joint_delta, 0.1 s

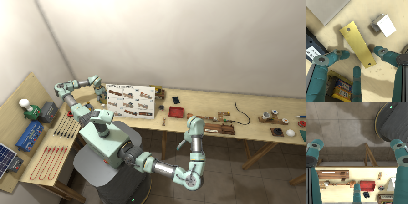R joints 154 76 -124 112 -123 144 69, 330 -437 256, 0 0 -100, 0 100 0, 142, tips 0 -82 147, 71 41 147, -71 41 147. L joints -21 98 11 111 -115 93 -161, 355 502 40, 0 0 -100, -91 -42 0, 51, tips 0 47 146, 23 -13 146, -23 -13 146. Torso joints 264. Base. Camera -201 -574 1300, 50 40 -77, 61 -79 -2

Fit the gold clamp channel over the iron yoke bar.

L451502508496507451521499t500500500i500500500m500500500 B500500500
